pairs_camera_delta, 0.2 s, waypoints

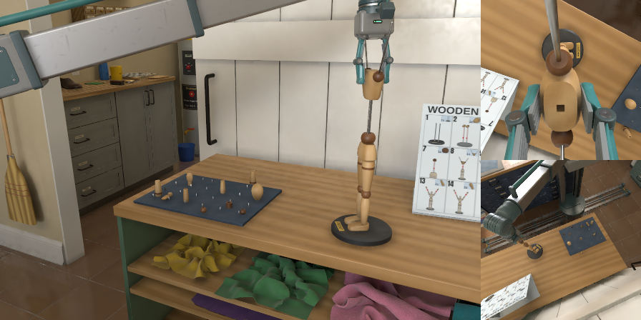R 282 -177 903, 3 99 15, -100 2 0, 38. Base. Camera 474, -2 -95 -30

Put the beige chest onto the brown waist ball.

position x=+1 y=+30 z=+9 grip=-38 | base forward=+0 left=+0 turn_left=+0.0
